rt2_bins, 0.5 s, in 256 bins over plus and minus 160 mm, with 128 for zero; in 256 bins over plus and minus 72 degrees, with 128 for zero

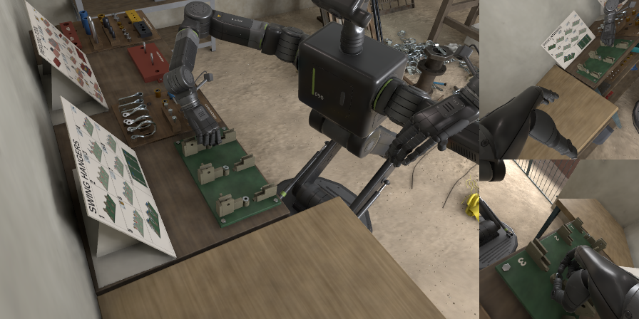R 453 -186 19, 0 0 -100, -6 100 0, 3, tips 18 33 106, 19 58 108, 7 44 67, -10 42 59, -22 40 54. L 325 366 311, 0 0 -100, -87 49 0, 96, tips 15 12 123, 21 -106 124, 4 -106 125, -13 -107 122, -28 -104 102. Base. Camera 999 546 861, -48 -52 -71, -75 67 2

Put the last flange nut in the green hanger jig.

0 128 128 128 128 128 128 236 129 124 129 128 134 129 128 128 128 128 128 128 128 128 128 129 128 128 128 128 128 0 128 128 128 128 128 128 128 128 128 128 128 128 128 128 128 128 128 128
